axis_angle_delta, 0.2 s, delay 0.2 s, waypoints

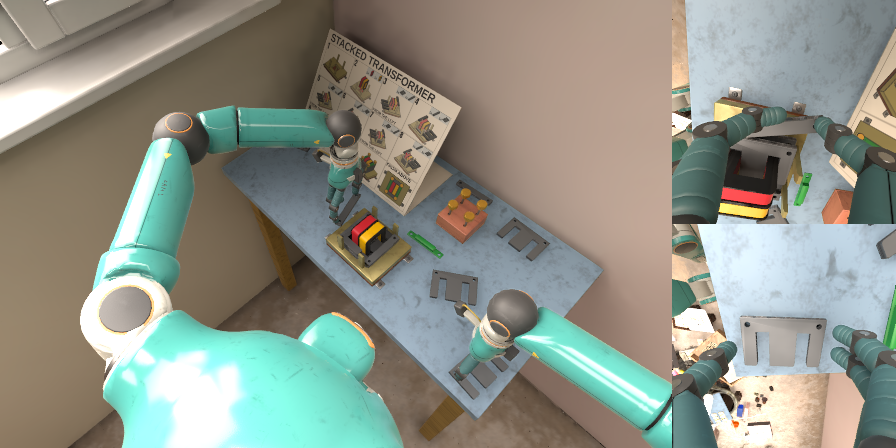R 329 -213 54, 0 0 -100, 96 -29 0, 91, tips 0 -54 146, 12 53 147, -12 53 147. L 519 193 84, -1 1 -100, 99 -12 -1, 53, tips 0 38 145, 12 -6 140, -12 -58 146. Base. Camera 11 -130 916, 44 31 -84, 51 -86 -6

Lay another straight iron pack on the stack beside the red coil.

right position: -0.1 -0.1 0.1; gripper: 9.0; thumb: 0.0 0.1 0.0; index: 0.0 0.0 -0.1; middle: 0.0 0.0 0.0
left position: -1.6 -2.0 0.5; rotation: -0.02 0.03 -1.00 14.0; gripper: 3.8; thumb: 0.0 -2.8 -0.8; index: 0.0 0.0 0.0; middle: 0.0 4.0 -0.4
base: 0.0 0.0 0.0
